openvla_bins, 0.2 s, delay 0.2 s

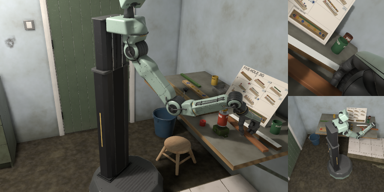R 578 202 1424, 1 90 43, 96 -13 23, 28, tips 20 32 149, 30 79 150, 8 79 150, -14 52 67. Base. Camera 854, 2 -90 -43

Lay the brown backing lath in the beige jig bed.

128 107 155 128 126 126 28 128 128 128 128 128 128 128 128 128 128 128 128 128 128 128
